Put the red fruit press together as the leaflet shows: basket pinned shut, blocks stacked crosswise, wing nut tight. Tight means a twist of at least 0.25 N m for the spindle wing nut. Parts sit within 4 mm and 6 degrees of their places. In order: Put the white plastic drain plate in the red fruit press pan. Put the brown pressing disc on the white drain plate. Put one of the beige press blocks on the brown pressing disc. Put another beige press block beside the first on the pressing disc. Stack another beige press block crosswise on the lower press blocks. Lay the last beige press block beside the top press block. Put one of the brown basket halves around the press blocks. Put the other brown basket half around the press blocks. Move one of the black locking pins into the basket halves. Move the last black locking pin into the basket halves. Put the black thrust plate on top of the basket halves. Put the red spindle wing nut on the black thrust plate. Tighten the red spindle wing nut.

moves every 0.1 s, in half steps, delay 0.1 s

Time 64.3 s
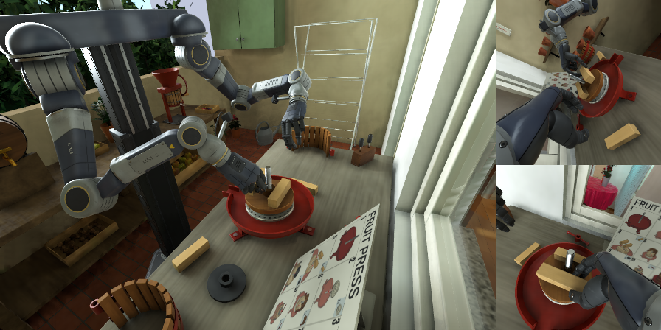C532 R493603384511591539587510452023t515528625i524566625m506566625r489543555l478542551e394583359 L532592428518591463557521580040t515480624i524426626m506425626r490460566l479461560e485574511

R498522499
R497516501
R497510501
hold
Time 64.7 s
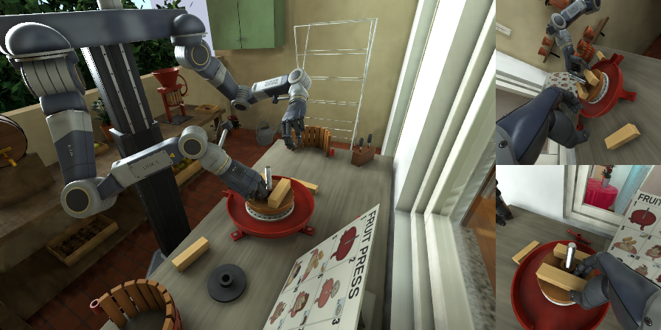C532 R494607384513591539587509452023t515528625i524566625m506566625r489543555l478542551e391586361 L532592428518591463557521580040t515480624i524426626m506425626r490460566l479461560e485574511

hold
Rt500510498i499496499m500494498 L498516499t500501500i500499500m500499500
Rt500499500i500499500m500499500 L498536499t500502500i500498500m500498500
Rt500499500i500502500m500501500 L497560501
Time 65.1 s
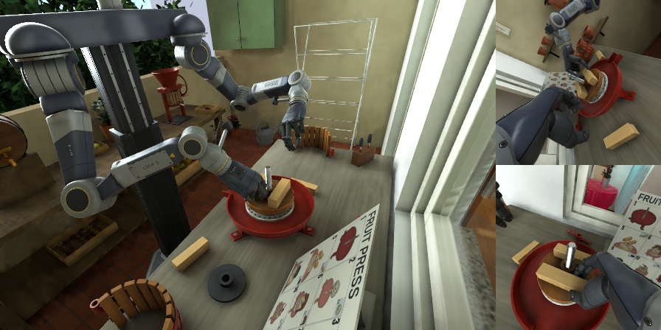C532 R494607384513591539587509452024t515527625i524566625m506566625r489543555l478542551e391586362 L532595428518591463557521580041t515481624i524425626m506425626r490460566l479461560e485574511

Rt500498500i500503500m500503500 L497576501e478518490
R496498501t500497500i500504500m500504500 L498582499
R498496499t500494500i500504500m500505500r500499502l500499501 L497580501
R498496499t500496499i500502500m500502500r500498506l501497503 L496564501
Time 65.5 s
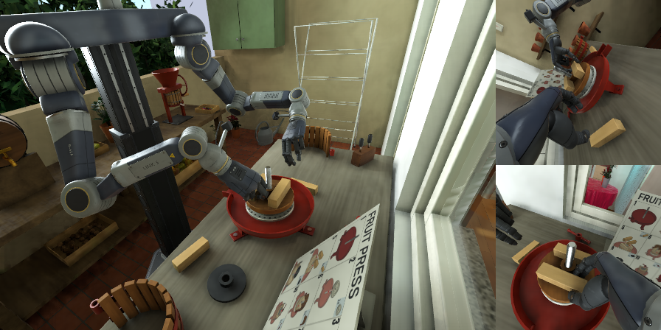C532 R494607384513591539587509452031t515524625i524570625m506570625r489543555l478542551e391585362 L532612428518591463556521580043t515482624i524424626m506423626r490460566l479461560e480579509

R498494499i500501500m500501500r500499504l501498506 L496542499
R496480499r501498504l501499504 L498524499
R494464498t500501500r500499505l500500502e511488480 L497514501
R486448491l500500502
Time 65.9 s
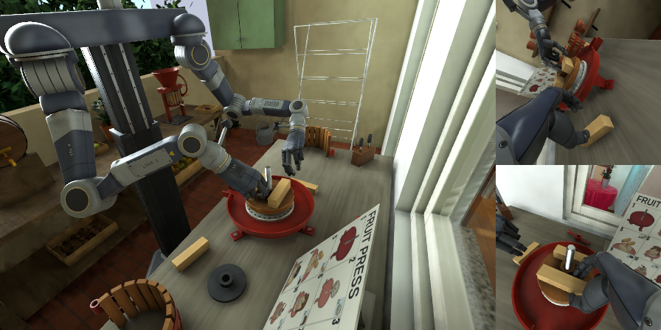C532 R494605384513591539587509452036t515521624i524571625m506572625r490540561l478540556e391585361 L532620428518591463557521580043t515482624i524424626m506423626r490460566l479461560e477581506

R475440481496500501500i500501500r500501503
R460452476487504502500r500500502
R448470472477506505500t500499500m500501500r500500501l501500502
R445486475472508509500r500500501
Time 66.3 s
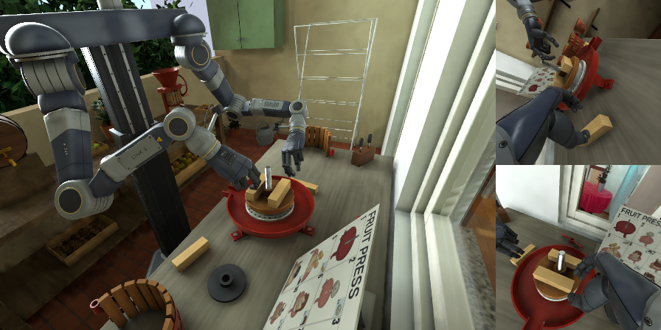C532 R487594379513594533586506450035t515522624i524572625m506572625r490540566l478540558e392583357 L532621428518591463557521580043t515482624i524424626m506423626r490460566l479461560e477582506

R446494473469510511500i500501500e489496490
R447498476467510510500l500499501e488496492
R447498476467510510500t500499500m500501500e489498494
R447498476467510510500e489498494
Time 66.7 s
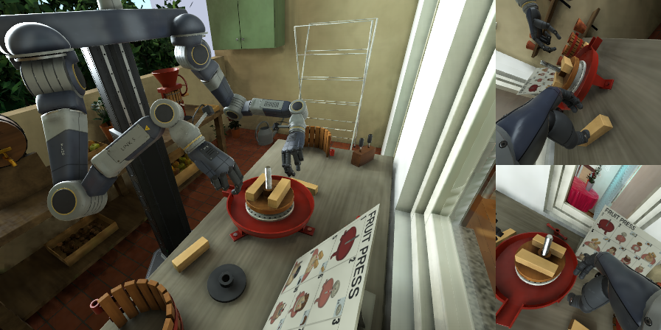C532 R476593373507599509582499443037t515521624i524573625m506573625r490540566l479539559e388583356 L532621428518591463557521580043t515482624i524424626m506423626r490460566l479461560e477582506

R449498476468510508500
R447498476467510510500
R447500476469510511500t500499500i500501500
R449500476469512511500
